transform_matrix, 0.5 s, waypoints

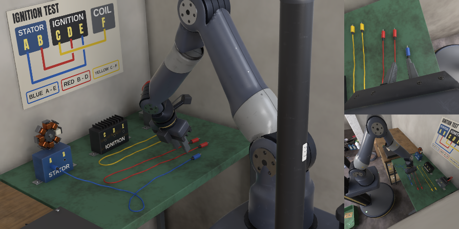R 507 -137 51, 7 -49 -87, -99 -11 -2, 28. Base. Camera -522 882 774, 66 -64 -39, -71 -70 -5
matrix: 0.091 -0.993 0.071 0.507 -0.862 -0.114 -0.493 -0.137 0.498 -0.017 -0.867 0.051; gripper: 0.028
base: 0.000 0.000 0.000

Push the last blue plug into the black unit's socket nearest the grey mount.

matrix: -0.051 -0.999 -0.009 0.489 -0.865 0.049 -0.499 -0.164 0.498 -0.017 -0.867 0.038
